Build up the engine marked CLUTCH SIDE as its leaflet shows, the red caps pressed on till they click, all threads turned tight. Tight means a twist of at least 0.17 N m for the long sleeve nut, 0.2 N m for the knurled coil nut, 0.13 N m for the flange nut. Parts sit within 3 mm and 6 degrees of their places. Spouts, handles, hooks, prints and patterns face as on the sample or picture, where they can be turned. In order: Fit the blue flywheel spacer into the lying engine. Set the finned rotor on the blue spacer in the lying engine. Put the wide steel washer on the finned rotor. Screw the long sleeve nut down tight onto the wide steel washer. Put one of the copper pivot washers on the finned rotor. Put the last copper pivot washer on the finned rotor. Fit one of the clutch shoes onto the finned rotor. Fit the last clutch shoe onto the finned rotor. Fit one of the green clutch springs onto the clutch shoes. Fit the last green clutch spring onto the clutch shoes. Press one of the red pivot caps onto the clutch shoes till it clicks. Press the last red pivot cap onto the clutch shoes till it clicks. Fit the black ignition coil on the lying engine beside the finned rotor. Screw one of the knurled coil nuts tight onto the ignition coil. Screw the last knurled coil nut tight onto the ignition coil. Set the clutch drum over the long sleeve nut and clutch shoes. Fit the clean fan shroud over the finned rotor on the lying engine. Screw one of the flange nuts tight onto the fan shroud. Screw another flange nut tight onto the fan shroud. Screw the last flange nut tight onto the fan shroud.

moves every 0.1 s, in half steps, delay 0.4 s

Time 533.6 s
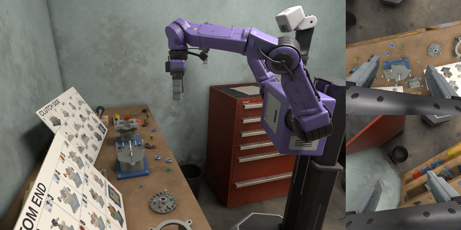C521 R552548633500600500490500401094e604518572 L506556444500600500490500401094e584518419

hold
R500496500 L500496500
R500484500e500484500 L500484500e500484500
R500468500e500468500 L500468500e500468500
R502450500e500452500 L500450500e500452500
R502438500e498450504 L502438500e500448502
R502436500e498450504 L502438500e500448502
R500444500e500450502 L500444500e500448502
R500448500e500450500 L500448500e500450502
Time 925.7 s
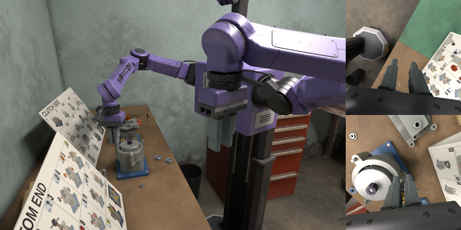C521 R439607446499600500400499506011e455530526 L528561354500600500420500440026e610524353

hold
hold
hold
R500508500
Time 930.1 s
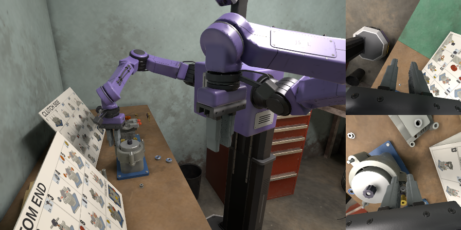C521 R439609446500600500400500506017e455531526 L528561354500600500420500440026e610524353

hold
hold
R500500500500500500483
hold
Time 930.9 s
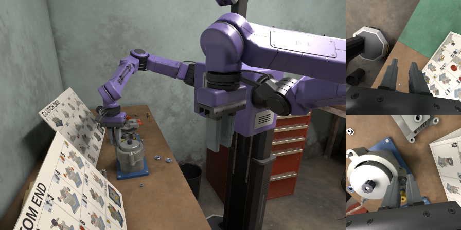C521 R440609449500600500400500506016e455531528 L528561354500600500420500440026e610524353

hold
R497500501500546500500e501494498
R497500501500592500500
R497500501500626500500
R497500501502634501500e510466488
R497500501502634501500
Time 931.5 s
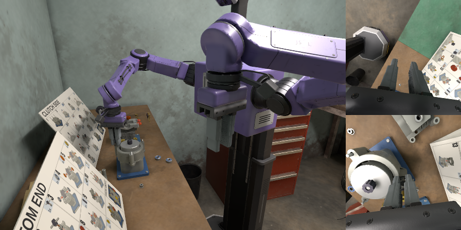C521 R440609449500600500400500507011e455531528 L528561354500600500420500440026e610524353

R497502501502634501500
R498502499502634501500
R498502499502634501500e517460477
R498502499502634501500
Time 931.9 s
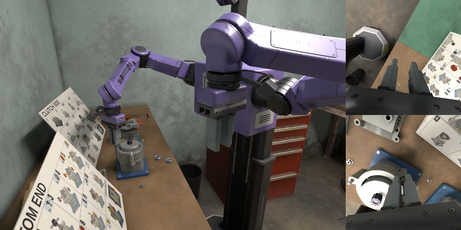C521 R440609449500600500430500572011e457525526 L528561354500600500420500440026e610524353

R498502499500634500500
R498502499500634500500
R499502497500634500500e525460468
R499502497502634501500
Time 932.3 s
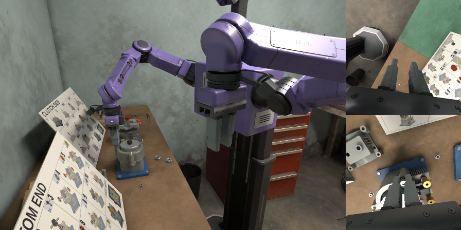C521 R440609449500600500505500600011e459518522 L528561354500600500420500440026e610524353

R498502496502634501500
R498502496500634500500e533464459
R498502496500634500500
R496502495500634500500
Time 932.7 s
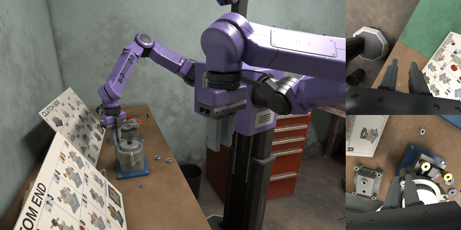C521 R440609450500600500576500565011e464511517 L528561354500600500420500440026e610524353

R496502495502634501500
R496502495502634501500e539472449
R495502497502636501500
R495502497501636503500
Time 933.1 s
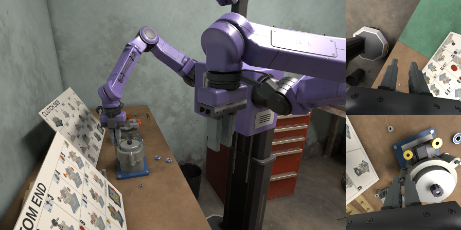C521 R440609450501600500600499499011e468506512 L528561354500600500420500440026e610524353

R493502496501634503500
R493502496501634503500
R492502497501634503500
R492502497501634503500e542496453
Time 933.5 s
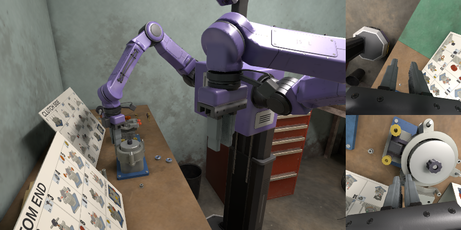C521 R440609449501600500559500419011e477500501 L528561354500600500420500440026e610524353

R494502498501634503500e540498455
R494502498501634503500
R493502500501634503500
R493502500502634501500e530504464
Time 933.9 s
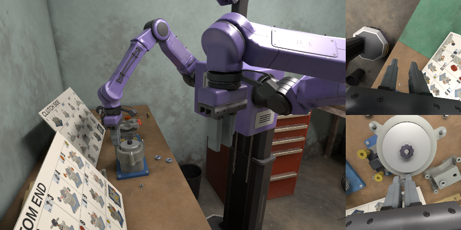C521 R440609449501600500481500402011e484498492 L528561354500600500420500440026e610524353

R493502500502626501500e513504482
R494502501502588501500
R494502501501546503500
hold
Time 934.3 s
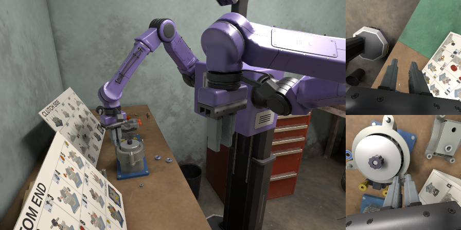C521 R440609449501600500415501447011e491498485 L528561354500600500420500440026e610524353

hold
hold
R494502501500498500510
R494502501500498500506
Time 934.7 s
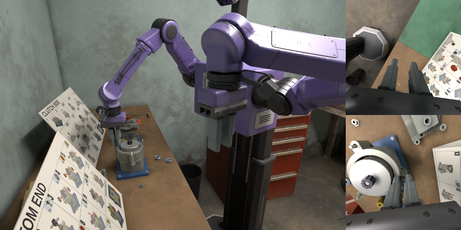C521 R440609449501600500400501493011e492498484 L528561354500600500420500440026e610524353

hold
hold
R500502500502492501500e494498506
R500502500502456501500
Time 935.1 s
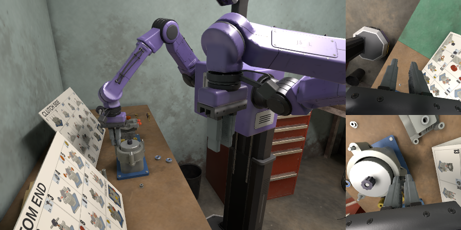C521 R439609449500600500400500494021e491499484 L528561354500600500420500440026e610524353

R500502500500414500500
R500500500498384499500
R499500502498374499500
R499500502500372500500
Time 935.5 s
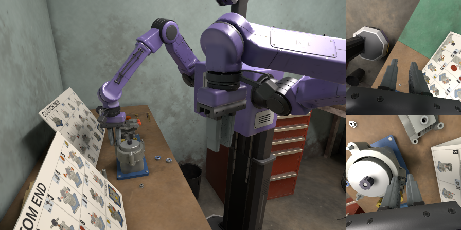C521 R439609449500600500400500491017e490498485 L528561354500600500420500440026e610524353

R499500502500372500500
R500500500500372500500e459508550
R501500498500372500500
R500500500500372500500
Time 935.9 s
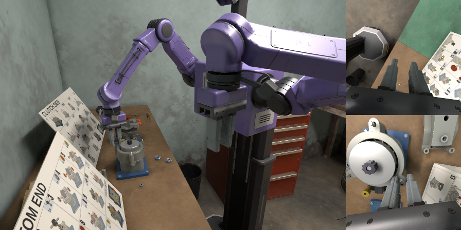C521 R440609449500600500422500438018e486498490 L528561354500600500420500440026e610524353

R500500500500372500500
R500498500498372499500
R500500500498372499500e459528550
R502500501500372500500
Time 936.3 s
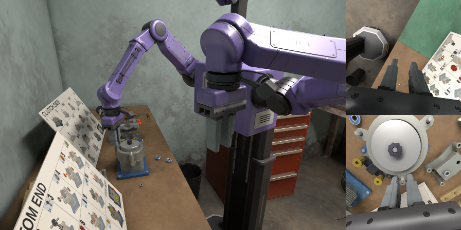C521 R439609449500600500489500401017e479499498 L528561354500600500420500440026e610524353

R500500500500372500500
R500500500500372500500e463536543
R500500500500372500500
R500500500500372500500
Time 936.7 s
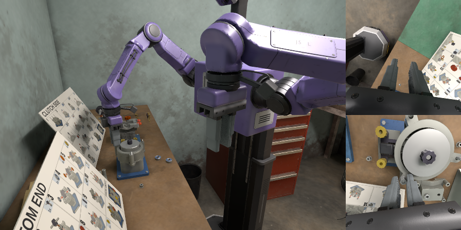C521 R439609449500600500562500422017e472503506 L528561354500600500420500440026e610524353

R500500500500372500500e470540536
R499500502500374500500
R499500502500374500500
R499500502500372500500e477540528
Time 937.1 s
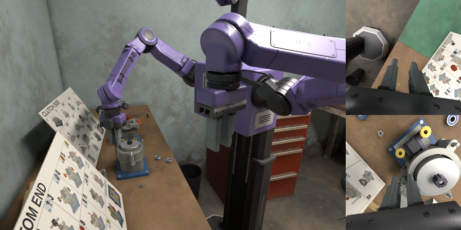C521 R439609449500600500600500499018e465510516 L528561354500600500420500440026e610524353

R500500500500372500500
R500500500498372499500
R500500500498372499500
R500500500498372499500e484540521
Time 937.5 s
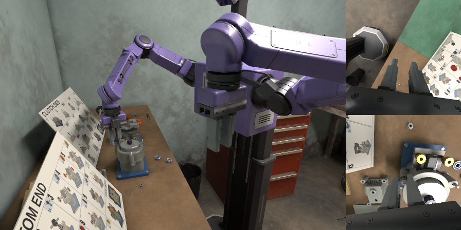C521 R439609449500600500572500570017e460517521 L528561354500600500420500440026e610524353

R500500500499372502500
R500500500500372500500
R500500500500372500500e490534515
R500500500500372500500
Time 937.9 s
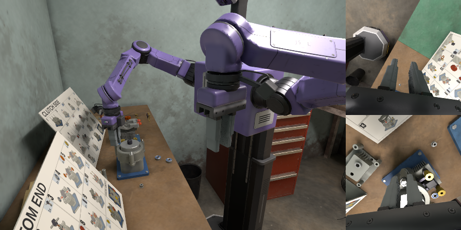C521 R439609449501600500501500600017e457524525 L528561354500600500420500440026e610524353

R500500500500372500500
R502500501500372500500e493534512
R500500500498378499500
R502500501498416499500
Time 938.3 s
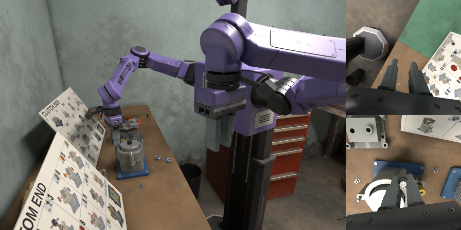C521 R439609449500600500438500578017e456528527 L528561354500600500420500440026e610524353

R500500500500458500500
R500500500500488500500
hold
hold
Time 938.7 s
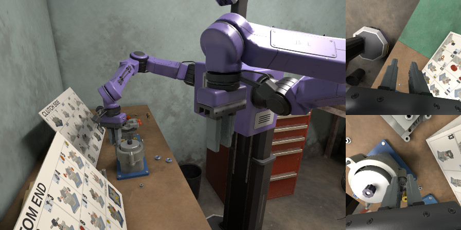C521 R439609449500600500401500512017e454534529 L528561354500600500420500440026e610524353

R500500500500500500483
hold
hold
hold
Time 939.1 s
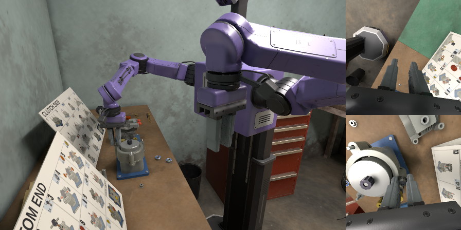C521 R439609449500600500400500493017e454535530 L528561354500600500420500440026e610524353

hold
hold
R496500500500544500500
R496500500502588501500e503482495
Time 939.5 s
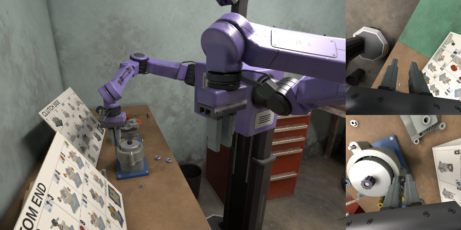C521 R440609449501600500400501493013e454536530 L528561354500600500420500440026e610524353

R496500500502622501500
R497500501502628501500
R497500501501630503500
R497500501501630503500e509468489
R497500501502630501500
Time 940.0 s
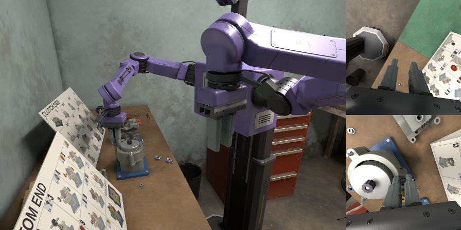C521 R440609449501600500403501524013e454533529 L528561354500600500420500440026e610524353

R498500499500630500500
R500500500500628500500
R500500500500628500500e513464482
R498500499500628500500
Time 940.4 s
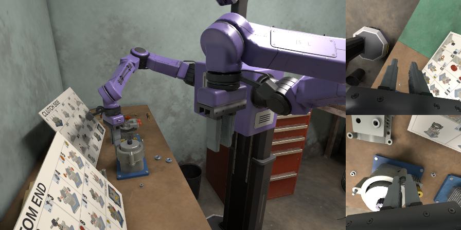C521 R440609449500600500448500586012e456527527 L528561354500600500420500440026e610524353

R499500497500628500500
R499500497500628500500e519462474
R499500497502628501500
R498500496502630501500e523464472
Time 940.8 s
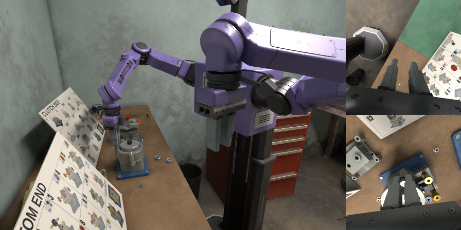C521 R439609449500600500514500599011e458522524 L528561354500600500420500440026e610524353

R498500496502630501500
R498500496500630500500
R496500495499628502500
R496500495499628502500e532464461
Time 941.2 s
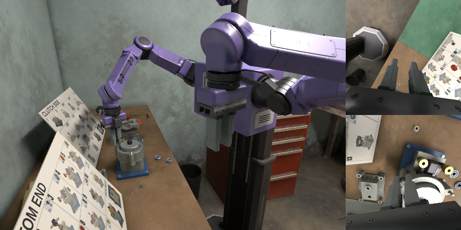C521 R440609450500600500585500552011e462514519 L528561354500600500420500441026e610524353

R496500495499628502500
R496500495500628500500
R493500496502628501500
R493500496502628501500e538474451
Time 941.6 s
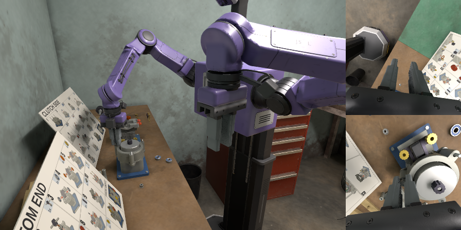C521 R440609450501600500599499485011e466509514 L528561354500600500420500440026e610524353

R493500496501628503500e539478453
R493500496501628503500e539480453
R492500497501630503500e543482451
R492500497501630503500e544486449
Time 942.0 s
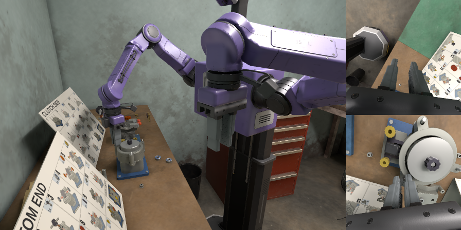C521 R440609449501600500552500414011e474502505 L528561354500600500420500440026e610524353

R492500497501628503500e544490449
R493500500501628503500e544492449
R493500500501628503500
R493500500502628501500
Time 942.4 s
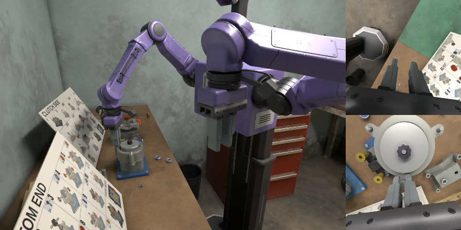C521 R440609449501600500476500403011e480499497 L528561354500600500420500440026e610524353

R494500501503622502500
R494500501503584502500
R494500501502542501500
R494500501501512503500
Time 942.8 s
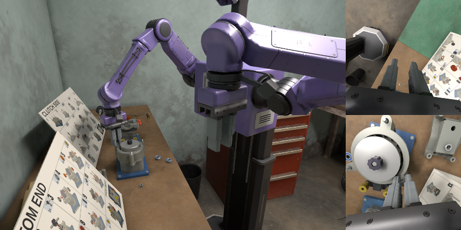C521 R440609449501600499414501448011e487498488 L528561354500600500420500440026e610524353

hold
hold
R494500501500498500510
R494500501500498500506
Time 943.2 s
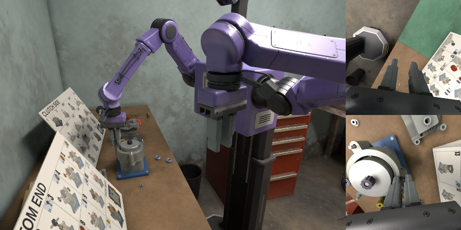C521 R440609449501600500400501493011e491498484 L528561354500600500420500440026e610524353

R499502502500492500500
R502500501502456501500
R502500501502414501500e474496531
R500500500500384500500
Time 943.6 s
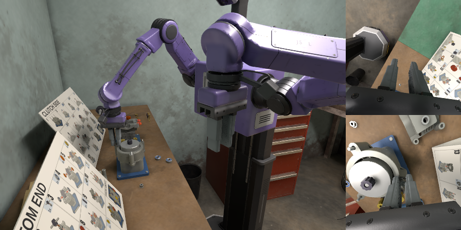C521 R439609449500600500400500494021e491498484 L528561354500600500420500440026e610524353

R499502502498374499500
R499502502498372499500
R499500502500370500500
R500500500500372500500
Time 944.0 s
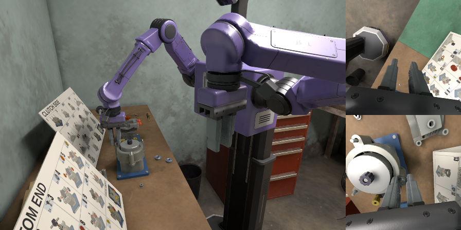C521 R440609449500600501407500463017e487498488 L528561354500600500420500440026e610524353

R501500498500372500500e459514550
R501500498500372500500
R500500500500372500500
R499500502500372500500
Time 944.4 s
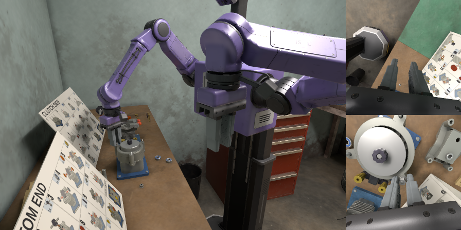C521 R439609449500600500461500408017e481498496 L527561354500600500420500440026e610524353

R499500502500372500500
R500500500500372500500e460530548
R500500500500374500500
R500500500500374500500
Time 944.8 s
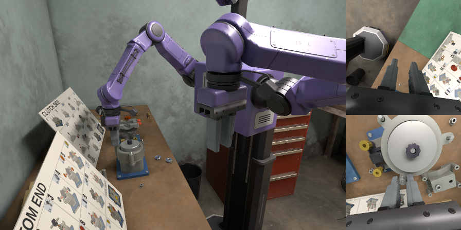C521 R439609449500600500537500407017e474502505 L528561354500600500420500440026e610524353

R500500500500372500500
R500500500500372500500e468540539
R499500502500372500500
R499500502500372500500
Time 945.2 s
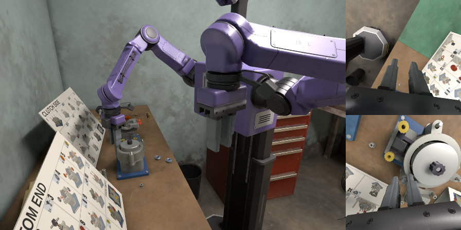C521 R439609449500600500592500461017e467507513 L528561354500600500420500440026e610524353

R499500502500372500500e475542532
R500500500500372500500
R500500500500372500500
R500500500500372500500
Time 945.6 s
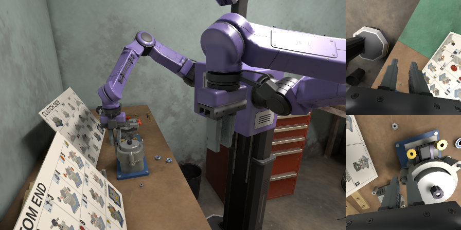C521 R439609449500600500593500537018e462514519 L528561354500600500420500440026e610524353

R500500500500372500500e483540523
R500500500500372500500
R500500500500372500500
R500500500500372500500
